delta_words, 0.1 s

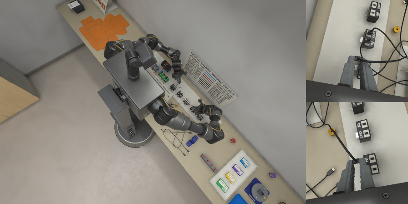R 464 1382 423, -29 88 36, 78 0 63, 12. L 339 1361 682, 29 88 -37, -78 0 -62, 12. Base. Camera 2284, 6 94 32, 100 -6 0

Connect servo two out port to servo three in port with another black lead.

R right 6 down 2 away 5 close 12 L right 12 down 37 near 10 tipaway 0 close 12 B500500500
